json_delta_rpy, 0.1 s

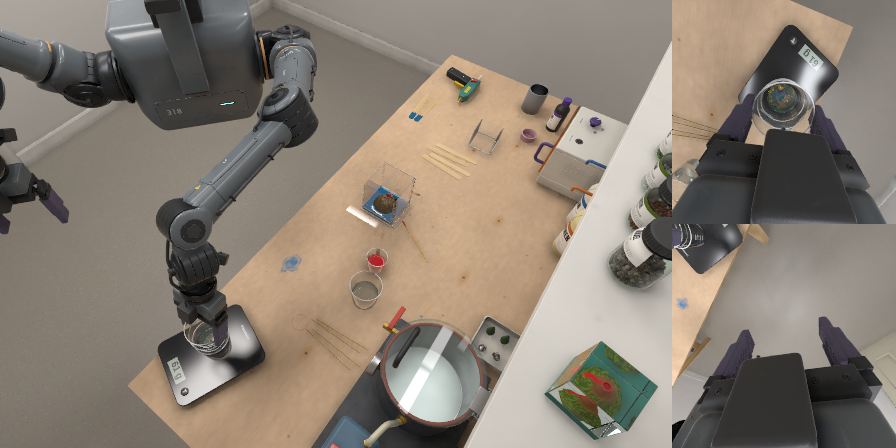R 430 -317 377, 0 0 -100, 0 -100 0, 94. L 626 -69 164, 19 -18 -97, -69 -72 0, 79. Base. Camera 998 121 1032, -54 14 -83, 24 97 1

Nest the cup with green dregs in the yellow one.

{"left": {"grip": 1.00}}
